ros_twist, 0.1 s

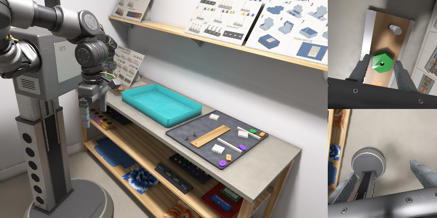R 420 -260 349, 0 0 -100, 13 -99 0, 110. L -171 780 73, 0 0 -100, 59 81 0, 50. Base. Camera 840 -840 733, -27 86 -44, 94 34 9

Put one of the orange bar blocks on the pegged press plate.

right_twist: {linear: {x: 0.000, y: 0.000, z: 0.000}, angular: {x: 0.00, y: 0.00, z: 0.00}}
right_gripper: {position: 0.110}
left_twist: {linear: {x: -0.003, y: -0.002, z: 0.063}, angular: {x: 0.00, y: 0.00, z: 0.00}}
left_gripper: {position: 0.051}
cmd_vel: {linear: {x: 0.000, y: 0.000}, angular: {z: 0.00}}
